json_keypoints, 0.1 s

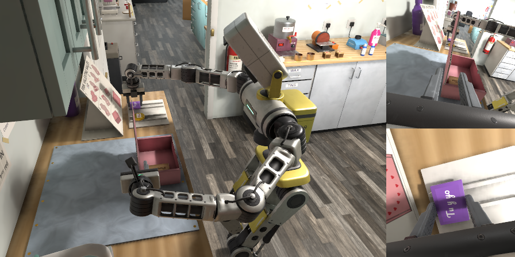R 554 -532 25, 0 -18 -98, -100 -1 0, 54. L 554 189 183, 1 -98 -21, -100 -1 0, 30. Base. Camera 537 993 842, -16 -82 -55, -98 19 1
{"right": {"points": [553.8, -510.2, 143.3, 591.0, -531.3, 25.2, 517.0, -531.9, 25.2]}, "left": {"points": [553.5, 306.4, 208.0, 529.5, 188.8, 183.3, 579.0, 189.1, 183.2]}, "base": [0.0, 0.0, 0.000]}

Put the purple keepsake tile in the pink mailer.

{"right": {"points": [553.7, -507.9, 165.3, 588.1, -529.1, 47.2, 520.0, -529.6, 47.1]}, "base": [-0.1, 0.0, 0.000]}
